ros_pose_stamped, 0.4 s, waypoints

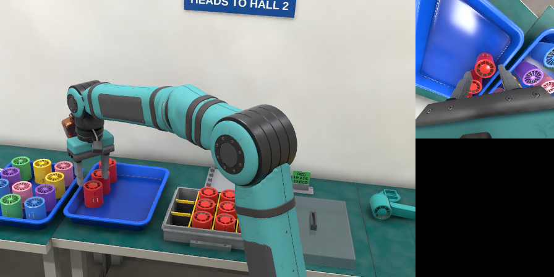R 682 391 84, 0 1 -100, -44 90 0, 60. Camera -534 341 806, 87 -18 -45, -18 -98 4
pose: {position: {x: 0.6819, y: 0.3913, z: 0.0836}, orientation: {x: -0.228, y: 0.974, z: 0.002, w: 0.002}}
gripper: {position: 0.0599}

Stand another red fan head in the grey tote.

pose: {position: {x: 0.6814, y: 0.3925, z: 0.0607}, orientation: {x: -0.229, y: 0.974, z: 0.003, w: 0.003}}
